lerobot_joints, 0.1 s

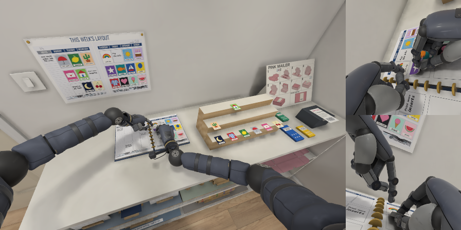R joints 40 22 -75 84 -49 -47 118, 640 -5 33, 69 35 -63, 69 -8 72, 0, tips 15 43 124, 17 53 125, 7 45 63, -10 42 56, -22 42 51. L joints 70 30 -84 78 69 -43 8, 639 75 45, 3 -2 -100, -74 68 -4, 0, tips 33 -78 94, 29 -110 122, 6 -41 64, -10 -37 59, -22 -38 54. Torso joints 667. Base. Head -9 42. Camera 133 -13 605, 73 -11 -67, -15 -99 0
{"right_j1.pos": 39.9, "right_j2.pos": 22.4, "right_j3.pos": -75.4, "right_j4.pos": 84.4, "right_j5.pos": -49.4, "right_j6.pos": -47.2, "right_j7.pos": 118.2, "right_grip.pos": 0, "right_thumb_x.pos": 15.3, "right_thumb_y.pos": 42.5, "right_thumb_z.pos": 123.7, "right_index_x.pos": 16.9, "right_index_y.pos": 53.4, "right_index_z.pos": 124.7, "right_middle_x.pos": 6.8, "right_middle_y.pos": 44.6, "right_middle_z.pos": 62.7, "right_ring_x.pos": -10.3, "right_ring_y.pos": 42.0, "right_ring_z.pos": 56.4, "right_little_x.pos": -21.8, "right_little_y.pos": 41.6, "right_little_z.pos": 51.5, "left_j1.pos": 69.5, "left_j2.pos": 30.4, "left_j3.pos": -84.3, "left_j4.pos": 78.0, "left_j5.pos": 68.7, "left_j6.pos": -42.8, "left_j7.pos": 7.6, "left_grip.pos": 0, "left_thumb_x.pos": 32.7, "left_thumb_y.pos": -77.9, "left_thumb_z.pos": 94.4, "left_index_x.pos": 28.5, "left_index_y.pos": -110.2, "left_index_z.pos": 121.5, "left_middle_x.pos": 5.7, "left_middle_y.pos": -40.6, "left_middle_z.pos": 64.0, "left_ring_x.pos": -9.7, "left_ring_y.pos": -37.3, "left_ring_z.pos": 58.7, "left_little_x.pos": -22.2, "left_little_y.pos": -38.0, "left_little_z.pos": 54.3, "t1.pos": 667.0, "forward.pos": 0.0, "left.pos": 0.0, "turn_left.pos": 0.0, "pan.pos": -8.9, "tilt.pos": 42.1}

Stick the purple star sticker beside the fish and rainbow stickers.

{"right_j1.pos": 39.9, "right_j2.pos": 22.4, "right_j3.pos": -75.4, "right_j4.pos": 84.3, "right_j5.pos": -49.3, "right_j6.pos": -47.2, "right_j7.pos": 118.2, "right_grip.pos": 0, "right_thumb_x.pos": 16.2, "right_thumb_y.pos": 51.6, "right_thumb_z.pos": 120.5, "right_index_x.pos": 18.3, "right_index_y.pos": 44.4, "right_index_z.pos": 121.2, "right_middle_x.pos": 6.7, "right_middle_y.pos": 44.1, "right_middle_z.pos": 62.9, "right_ring_x.pos": -10.0, "right_ring_y.pos": 41.8, "right_ring_z.pos": 56.5, "right_little_x.pos": -21.4, "right_little_y.pos": 41.6, "right_little_z.pos": 51.4, "left_j1.pos": 68.5, "left_j2.pos": 28.2, "left_j3.pos": -84.7, "left_j4.pos": 77.1, "left_j5.pos": 66.0, "left_j6.pos": -42.2, "left_j7.pos": 10.0, "left_grip.pos": 0, "left_thumb_x.pos": 32.5, "left_thumb_y.pos": -77.7, "left_thumb_z.pos": 94.7, "left_index_x.pos": 28.1, "left_index_y.pos": -109.7, "left_index_z.pos": 121.8, "left_middle_x.pos": 5.7, "left_middle_y.pos": -40.6, "left_middle_z.pos": 63.9, "left_ring_x.pos": -9.7, "left_ring_y.pos": -37.3, "left_ring_z.pos": 58.6, "left_little_x.pos": -21.9, "left_little_y.pos": -37.5, "left_little_z.pos": 54.8, "t1.pos": 666.9, "forward.pos": 0.1, "left.pos": 0.0, "turn_left.pos": 0.0, "pan.pos": -8.9, "tilt.pos": 42.1}
